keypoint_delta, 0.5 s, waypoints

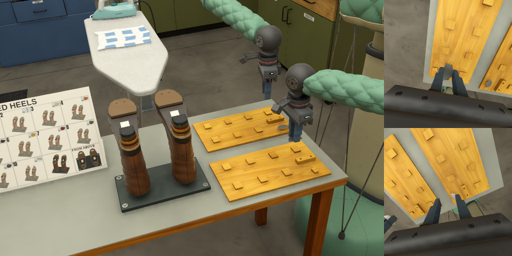R 225 696 1211, 0 100 0, -3 0 100, 35. L 284 738 995, 0 100 0, -28 0 96, 21. Base. Camera 886, -4 57 82, 100 7 0

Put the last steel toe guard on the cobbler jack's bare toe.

R573603520513499503487499499 L384379536502500490497500510 B500500500
